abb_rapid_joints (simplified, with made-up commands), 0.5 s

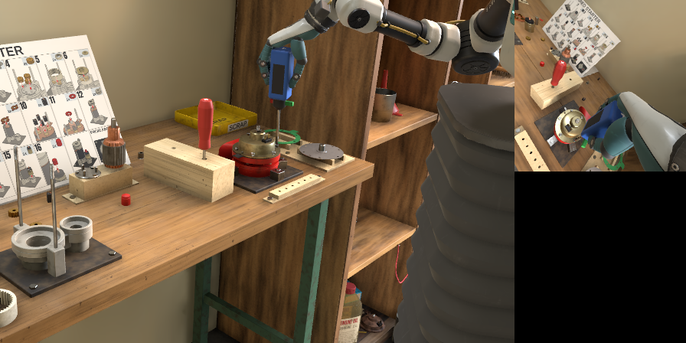R joints -5 51 126 31 -76 39, 420 -376 210, 3 2 -100, 98 -20 2, 36, tips 17 21 124, 22 72 125, 4 72 125, -13 68 121, -28 69 109. Torso joints 452. Base. Camera 351 975 557, 7 -92 -38, -99 -11 7
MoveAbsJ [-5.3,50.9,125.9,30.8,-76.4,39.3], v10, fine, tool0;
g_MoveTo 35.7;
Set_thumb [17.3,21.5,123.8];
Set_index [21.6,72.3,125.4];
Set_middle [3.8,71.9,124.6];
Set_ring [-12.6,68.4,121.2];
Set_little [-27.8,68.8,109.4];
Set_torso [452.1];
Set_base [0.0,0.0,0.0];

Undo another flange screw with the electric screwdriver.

MoveAbsJ [-6.0,50.8,125.6,30.7,-76.0,39.4], v10, fine, tool0;
g_MoveTo 20.9;
Set_thumb [18.2,54.4,112.8];
Set_index [20.4,52.6,120.2];
Set_middle [4.1,62.5,121.9];
Set_ring [-12.2,65.2,120.5];
Set_little [-27.8,68.6,109.4];
